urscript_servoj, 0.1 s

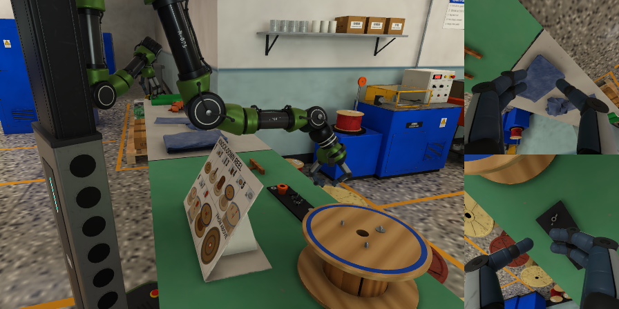R joints 25 9 78 -25 -52 -141, 523 -469 947, 2 -2 -100, -58 82 -3, 23, tips 0 -20 129, 12 19 131, -12 19 131. L joints 21 -11 135 -43 -97 -111, 365 422 1156, 21 15 -97, -20 97 11, 46, tips 0 32 146, 12 -31 146, -12 -31 146. Torso joints 843. Base. Camera -299 -888 1385, 63 69 -36, 74 -67 1
servoj([0.4348, 0.1616, 1.3659, -0.4317, -0.9156, -2.4631]) # right
rq_move(209) # right
set_thumb([0.000, -0.020, 0.129]) # right
set_index([0.012, 0.019, 0.131]) # right
set_middle([-0.012, 0.019, 0.131]) # right
servoj([0.3752, -0.2002, 2.3477, -0.7522, -1.6854, -1.9419]) # left
rq_move(163) # left
set_thumb([0.000, 0.032, 0.146]) # left
set_index([0.012, -0.031, 0.146]) # left
set_middle([-0.012, -0.031, 0.146]) # left
set_torso([0.843])
set_base([0.000, 0.000, 0.0000])

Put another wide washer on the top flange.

servoj([0.3041, 0.2070, 1.1337, -0.5431, -0.7637, -2.2897]) # right
set_middle([-0.012, 0.019, 0.130]) # right
rq_move(162) # left
set_base([0.000, 0.000, -0.0001])
